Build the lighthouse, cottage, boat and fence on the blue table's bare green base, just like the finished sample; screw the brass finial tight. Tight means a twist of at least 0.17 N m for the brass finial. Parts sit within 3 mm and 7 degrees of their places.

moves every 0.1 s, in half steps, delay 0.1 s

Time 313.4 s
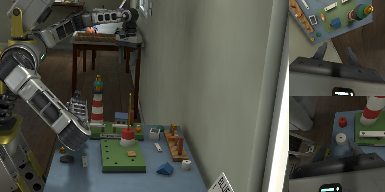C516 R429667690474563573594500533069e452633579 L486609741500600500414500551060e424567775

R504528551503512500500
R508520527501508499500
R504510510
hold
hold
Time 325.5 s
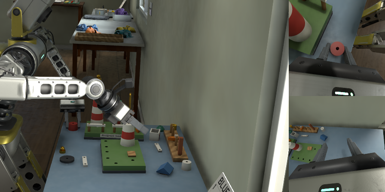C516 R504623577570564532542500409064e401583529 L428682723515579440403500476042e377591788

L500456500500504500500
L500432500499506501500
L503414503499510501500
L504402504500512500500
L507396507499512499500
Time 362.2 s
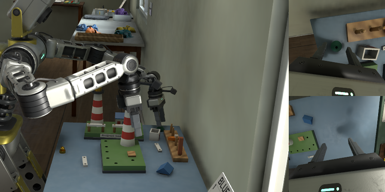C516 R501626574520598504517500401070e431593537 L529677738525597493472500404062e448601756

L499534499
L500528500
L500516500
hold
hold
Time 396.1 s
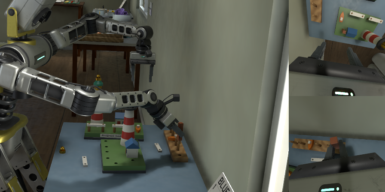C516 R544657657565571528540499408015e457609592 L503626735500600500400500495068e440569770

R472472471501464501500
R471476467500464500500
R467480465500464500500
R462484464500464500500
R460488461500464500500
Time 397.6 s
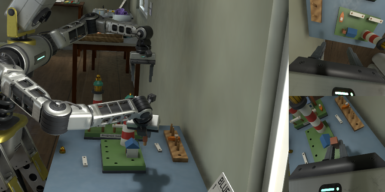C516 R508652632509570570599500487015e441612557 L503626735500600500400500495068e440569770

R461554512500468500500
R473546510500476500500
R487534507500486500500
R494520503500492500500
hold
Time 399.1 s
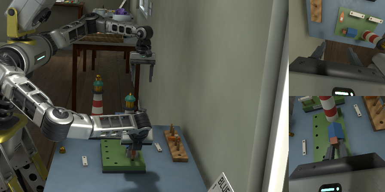C516 R499666635490570570599500513015e441619561 L503626735500600500400500495068e440569770

R500510500500500500500
R501508501
hold
R499502501
hold
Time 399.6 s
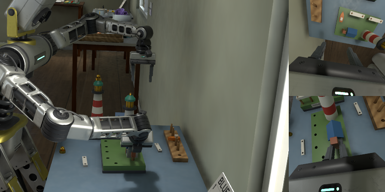C516 R499668635491571570599500513015e441619562 L503626735500600500400500495068e440569770

R497504500
R498504496
R500504497
R500508500
hold
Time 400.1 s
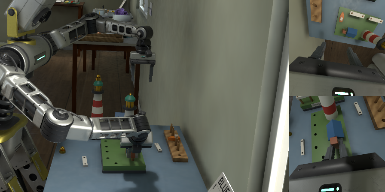C516 R498668635491571570599500513015e441620562 L503626735500600500400500495068e440569770

hold
hold
R500506500
R500512500
R500512500
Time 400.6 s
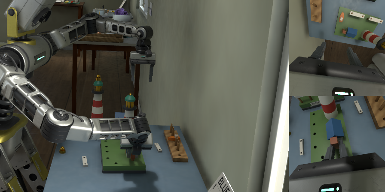C516 R498670635491571570599500513015e441620562 L503626735500600500400500495068e440569770

R501510499
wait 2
R500504500
hold
R500504500500500500540 L501500499500498500476
R500504500500500500540 L504500493500492500500
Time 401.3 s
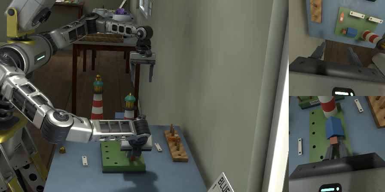C516 R498671635491571570599500513015e441621563 L503626735500600500400500495068e440569770

R501500499500500500530 L508500483497486500500
R503486486 L515500470496478499500
R505470472500502500500 L520498461496470499500
R505458457500508500500 L526496458494466500500
R504452446500516500500 L530496457493464499500
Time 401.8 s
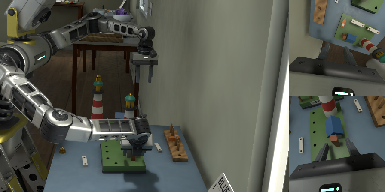C516 R499669632491571570599500513055e440620561 L506626729501600498402500478044e443568767

R500448434503526500500 L532498455494464497500
R495444424503534500500 L533498457494464494500e525486471
R488446420503536500500 L534502458493464496500
R487448421503534500500e432464435 L537502458494464497500
R485454420503534500500 L539508457496466496500
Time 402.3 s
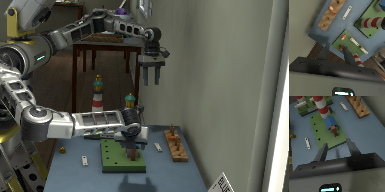C516 R498654613510570571599500487060e427613544 L515625717505600492416500446044e451565759

R485454420503536500500 L541510457496466493500
R484456421503536500500 L540516458494464494500
R486458423503534500500 L542520459494464494500
R484460424504534498500 L543528461496464493500
R483460423503536497500 L543536464498464493500
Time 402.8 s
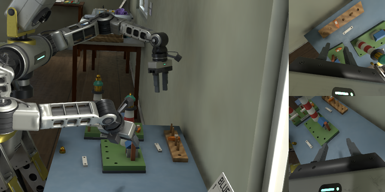C516 R494643593531568566590500457060e407603531 L525628707511599490436499423044e459565749

R481462424501536499500 L539544468498466493500
R483462425503534500500 L538552472496466493500
R483462425503534500500 L533562479497464492500
R483464425501534499500 L529568484497464492500
R484466430500534497500 L525574488497464492500e518538476
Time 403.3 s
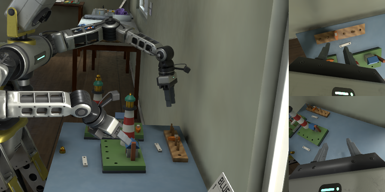C516 R489631570555566552569500427060e388593526 L536642697520598493469500405044e466571738

R486468437501532499500 L523580497500466492500e516544477
R489474451501524499500 L518584501500466492500e516544474
R494482466501516499500 L516582501500468492500e511550480
R497492483500508500500 L511566503500476492500e510548487
L507546504500484494500e504528490
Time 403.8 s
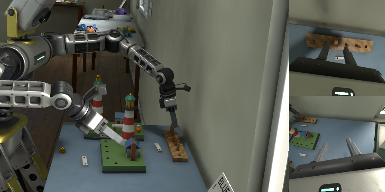C516 R485623555567564537548500412060e376586527 L542664696528596500501500400044e471583731

R499500499 L504524501500492497500e503514491
R499500499500500500500
hold
R501500501
hold
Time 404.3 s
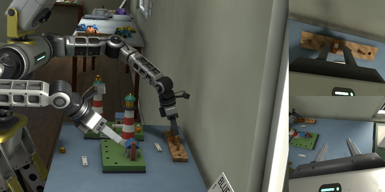C516 R485623554567565536547500412060e376586527 L543670696531595503508500400044e471587730

hold
hold
L499514501
L499530501
R500500500 L500536500
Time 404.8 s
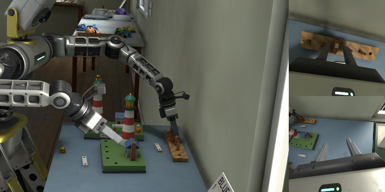C516 R485623554567565536547500412060e376586527 L543673696531595503508500400044e471588730

L500530500
L500516500
hold
hold
L500500500500500500460
L500500500500500500460
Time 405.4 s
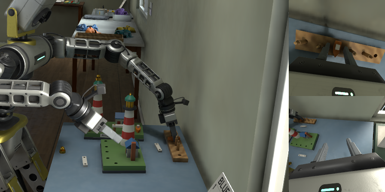C516 R485623554567565536547500412060e376586527 L543678696531595503508500400044e472592728

L500500500500500500460
L500500500500500500490
L500498500500500500490
L500482500500500500490
L500464500
L491446497
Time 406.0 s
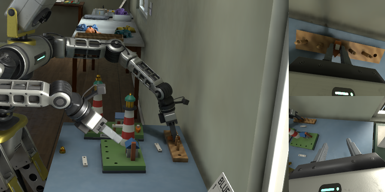C516 R485623554567565536547500412060e376586527 L543676696531595503508500400023e472591729

L481434493500498500500
L468426478
L457422461
L453426442501498501500
L455436429e497450477
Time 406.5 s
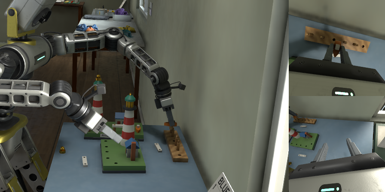C516 R485623554567565536547500412060e376586527 L538660693531595503509500400023e469578734

L454446418499498501500e501456465
L456452413499498501500e502464458
L456460410e503470448
L456466408500498500500
L455472405
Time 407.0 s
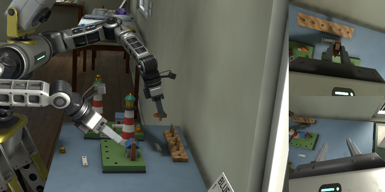C516 R485623554567565536547500412060e376586527 L524643669531595503511500401023e469566724

L454478403
L453486405
L448494406
L446502409500498500500
L440514412
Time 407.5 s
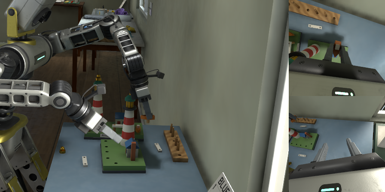C516 R485623554567565536547500412060e376586527 L512638646531595504512500401023e469563705

L433530425
L431546439
L434566459e492518451
L440582479
L455590493499500501500
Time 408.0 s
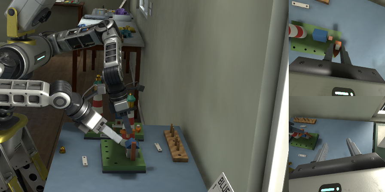C516 R485623554567565536547500412060e376586527 L492648625531595504513500401023e466566688

L468588502e511560488
L483570503e513562498
L493548502e509546503
L499524501e506530503
L500508500e504518507
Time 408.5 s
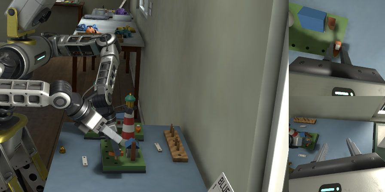C516 R485623554567565536547500412060e376586527 L485669624530595504513500401023e468580684

Le503510506
hold
hold
hold
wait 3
L500504500
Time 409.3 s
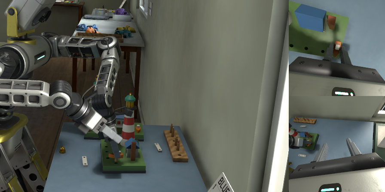C516 R485623554567565536547500412060e376585527 L485670624530595504513500401023e469582685

L499508501501500499500
L499512501
L500510500
L501506499
L503504500
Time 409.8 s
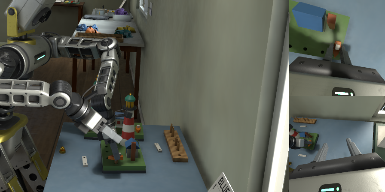C516 R485623554567565536547500412060e376585527 L485672625531595504513500401023e469583685

L499504501
L497504503
L497504500
L498502496
L500504497
